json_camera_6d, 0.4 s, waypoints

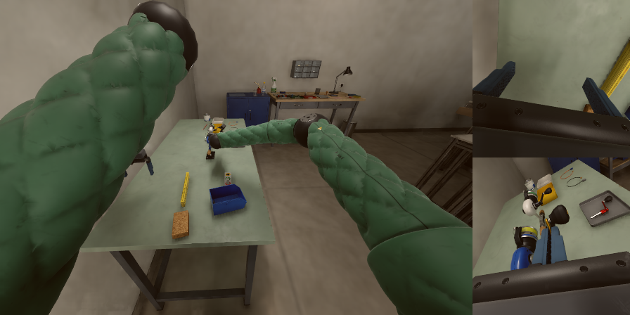R -123 -146 1077, -8 -27 96, 97 19 13, 3. L -470 76 758, 0 85 53, 99 -7 11, 110. Camera 612, 0 -85 -53
{"right": {"position": [-0.123, -0.146, 1.077], "rotation": [0.222, -0.943, -0.249, 0.972, 0.194, 0.132], "gripper": 0.003}, "left": {"position": [-0.470, 0.076, 0.758], "rotation": [-0.131, -0.526, 0.840, 0.991, -0.066, 0.113], "gripper": 0.110}}

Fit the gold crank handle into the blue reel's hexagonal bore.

{"right": {"position": [-0.139, -0.146, 1.077], "rotation": [0.214, -0.945, -0.248, 0.974, 0.187, 0.131], "gripper": 0.000}, "left": {"position": [-0.471, 0.076, 0.758], "rotation": [-0.131, -0.527, 0.840, 0.991, -0.066, 0.114], "gripper": 0.110}}
